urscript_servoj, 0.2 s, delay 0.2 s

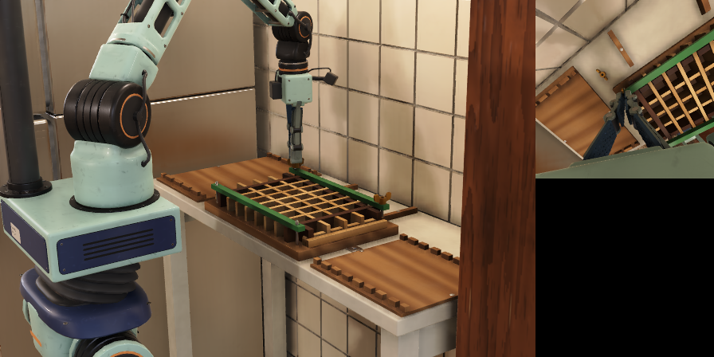R joints -29 40 -8 86 6 54 40, 544 227 89, 0 0 -100, -34 -94 0, 3. Torso joints 424. Base. Camera -465 -1295 590, 50 81 -29, 85 -53 -3
servoj([-0.5138, 0.7057, -0.1404, 1.4946, 0.1048, 0.9478, 0.6942])
rq_move(249)
set_torso([0.424])
set_base([0.000, 0.000, 0.0000])

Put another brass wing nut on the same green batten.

servoj([-0.6494, 0.7369, -0.3414, 1.4866, 0.2695, 0.9739, 1.4693])
rq_move(251)
